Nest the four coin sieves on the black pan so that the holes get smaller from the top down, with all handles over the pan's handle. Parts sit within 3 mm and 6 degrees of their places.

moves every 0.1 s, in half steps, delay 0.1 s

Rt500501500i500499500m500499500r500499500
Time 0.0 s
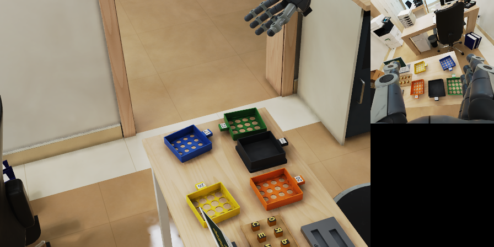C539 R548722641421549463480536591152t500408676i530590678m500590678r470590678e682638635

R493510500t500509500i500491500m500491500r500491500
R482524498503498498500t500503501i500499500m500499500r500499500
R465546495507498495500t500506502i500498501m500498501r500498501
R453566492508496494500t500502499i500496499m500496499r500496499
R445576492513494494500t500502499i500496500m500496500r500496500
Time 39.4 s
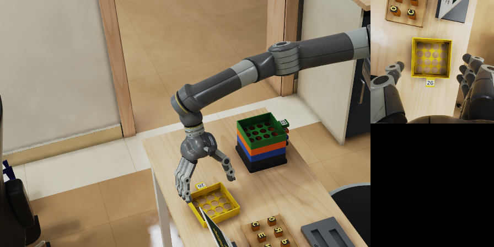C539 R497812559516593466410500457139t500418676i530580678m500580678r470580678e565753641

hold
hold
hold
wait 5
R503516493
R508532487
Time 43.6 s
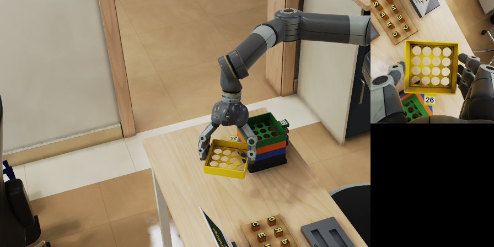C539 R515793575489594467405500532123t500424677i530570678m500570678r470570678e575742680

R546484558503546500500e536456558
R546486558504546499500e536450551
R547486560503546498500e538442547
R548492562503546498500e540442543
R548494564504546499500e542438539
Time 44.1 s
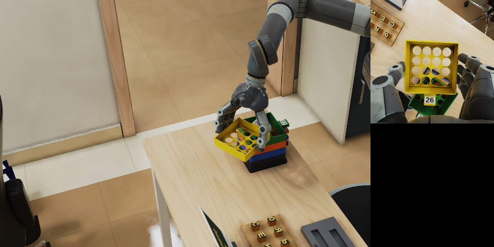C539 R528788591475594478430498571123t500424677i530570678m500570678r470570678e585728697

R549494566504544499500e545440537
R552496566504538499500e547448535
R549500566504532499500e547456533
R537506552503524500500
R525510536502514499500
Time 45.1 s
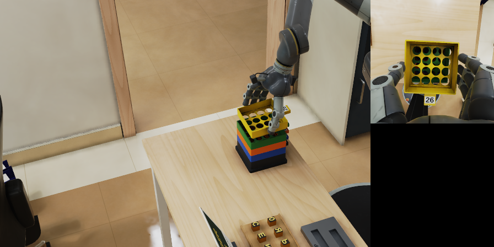C539 R546789615467594495470495595123t500424677i530570678m500570678r470570678e603712711

hold
R499508496
R497516492
R495516489
R495512489498500501500e489516495
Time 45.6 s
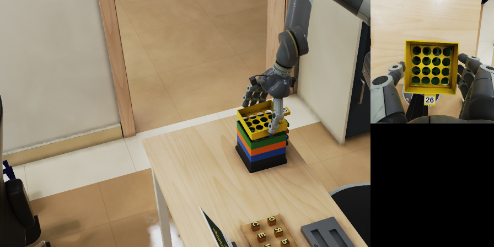C539 R545791614467594495469495595123t500424677i530570678m500570678r470570678e602712710

R498512497495500503500e502530510
R502512503492500506500
R505508507491500504500
R503504505492500503500t500511502i500493501m500493501r500493501
R502504503t500504500i500498500m500498500r500498500
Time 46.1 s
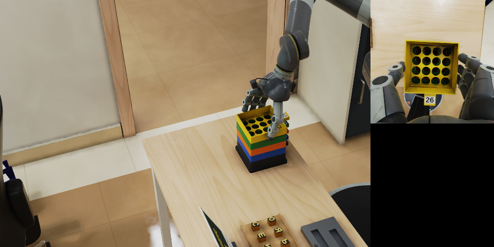C539 R545794613465593490469499595123t500424677i530570678m500570678r470570678e603719713

Rt500499500i500501500m500501500r500501500
Rt500498500i500502500m500502500r500502500
Rt500497500i500504500m500504500r500503500
R500500500t500496500i500504500m500504500r500504500
Rt500495500i500508500m500507500r500508500
Rt500498500m500506500
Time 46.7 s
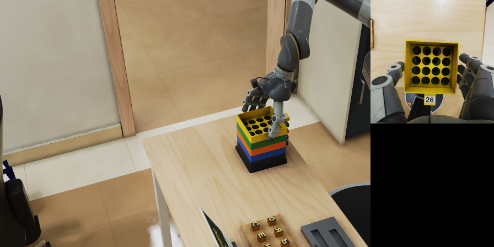C539 R545794614464593488470500595131t500419676i530573678m500574678r470573678e604721714

hold
Rt500502500i500500499m500500499r500499500
R500492500t500494500i500507500m500507500r500507500
R500478500t500490500i500507501m500511500r500511500
R500456500i500506501e507472500
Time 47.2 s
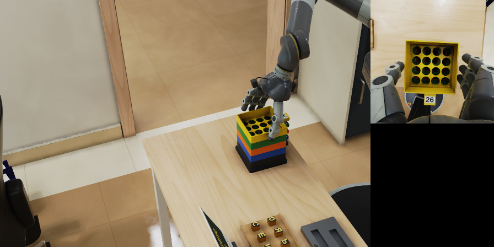C539 R545794614464593488470500595141t500417676i530581678m500581678r470581678e604720714

R502432499t500495500i500505500e510458498
R500418500e515448497
R500414500e517444493
R499414498e517444493
R499412498500500500500e516450491
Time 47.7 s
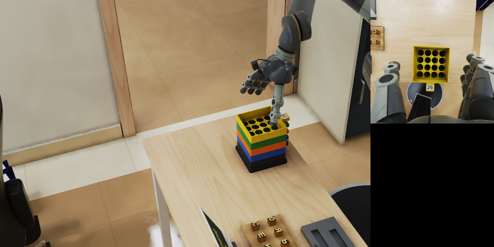C539 R545775614464593488470500595152t500407676i530590678m500590678r470591678e608708713

R500424500
R500446500
R497468500
R497486500
hold
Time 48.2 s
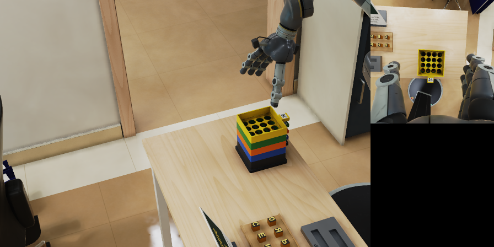C539 R545757614464592488470500595152t500407676i530591678m500590678r470591678e612697711

hold
hold
R500500500
hold
hold
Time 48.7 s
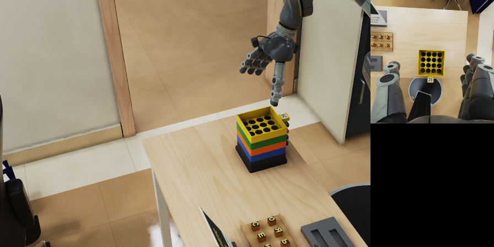C539 R545757614464593488470500595152t500407676i530591678m500590678r470591678e612697711

hold
hold
hold
hold
hold
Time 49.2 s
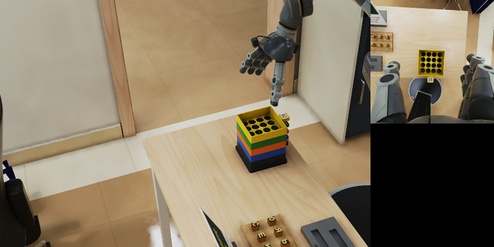C539 R545757614464593488470500595152t500407676i530591678m500590678r470591678e612697711

done
